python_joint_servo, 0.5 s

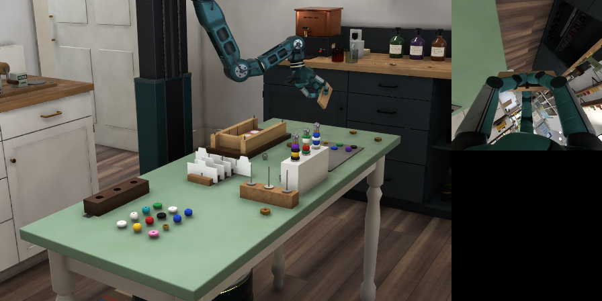R joints -56 19 98 -7 -110 -4, 388 427 137, 47 55 -69, 31 63 71, 7, tips 0 -8 151, 8 4 150, -17 10 152. Torso joints 762. Base. Camera 1419 -1735 644, -55 78 -30, 82 57 -2
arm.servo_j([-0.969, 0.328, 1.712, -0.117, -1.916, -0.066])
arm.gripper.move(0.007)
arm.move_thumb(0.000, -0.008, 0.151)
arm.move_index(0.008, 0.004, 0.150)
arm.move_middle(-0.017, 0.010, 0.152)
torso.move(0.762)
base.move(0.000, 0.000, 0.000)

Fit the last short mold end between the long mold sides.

arm.servo_j([-0.979, 0.238, 1.878, -0.566, -1.921, -0.759])
arm.gripper.move(0.000)
arm.move_thumb(-0.002, -0.001, 0.147)
arm.move_index(0.000, 0.004, 0.146)
arm.move_middle(0.001, -0.003, 0.141)
